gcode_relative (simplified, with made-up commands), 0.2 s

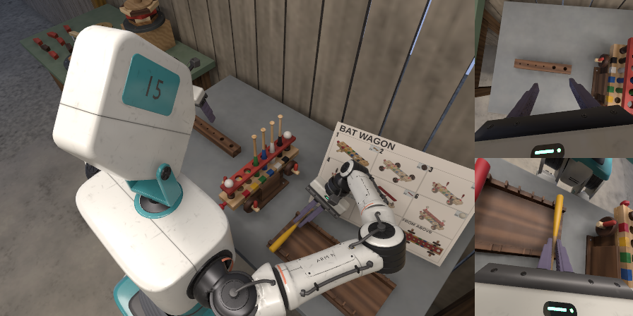R 420 -127 34, -49 30 -82, 1 94 34, 9. L 424 332 241, 33 8 -94, 25 -97 0, 80. Base. Camera -34 -402 987, 41 50 -76, 71 -70 -9

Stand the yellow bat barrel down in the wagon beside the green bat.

T1 G91 G1 X0.2 Y1.2 Z12.7 A0.0 B0.0 C0.0 S0.0
